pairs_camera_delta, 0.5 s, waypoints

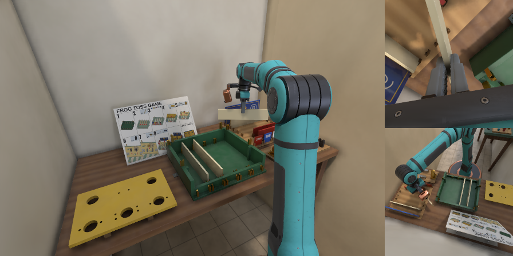R 295 -101 1042, 6 90 43, -15 44 -89, 7. Base. Camera 1354, -6 -90 -43

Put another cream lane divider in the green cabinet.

position x=-111 y=+28 z=-149 rotation rx=+1.8 ry=+32.3 rz=+15.7 grip=-7 | base forward=+0 left=+0 turn_left=+0.0
